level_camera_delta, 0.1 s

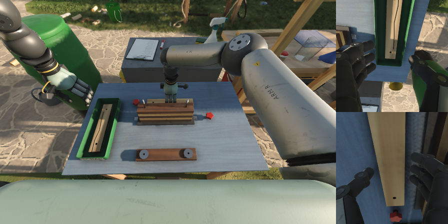R 15 603 501, -1 100 0, 2 0 -100, 64, tips 0 -42 144, 23 40 146, 0 40 146, -23 40 146. L -374 402 333, 0 100 0, -100 0 -3, 60, tips 0 40 145, 23 -38 147, 0 -38 147, -23 -37 147. Base. Head 0 56. Camera 655, 0 83 56, 100 0 0

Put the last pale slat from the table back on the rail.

R500503500500500500501t500500500i500501500m500501500r500501500 L500500500500500500501t500500500i500500500m500500500r500500500 B500500500
